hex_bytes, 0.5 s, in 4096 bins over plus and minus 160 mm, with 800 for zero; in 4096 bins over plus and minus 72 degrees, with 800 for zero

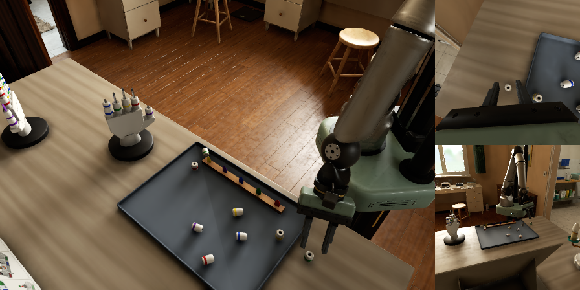R 221 670 354, -15 86 -48, -95 0 30, 36. Base. Camera 743, 0 71 70, 100 -1 0

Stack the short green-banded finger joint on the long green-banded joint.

6DC80C9C7800800800AD2800800800
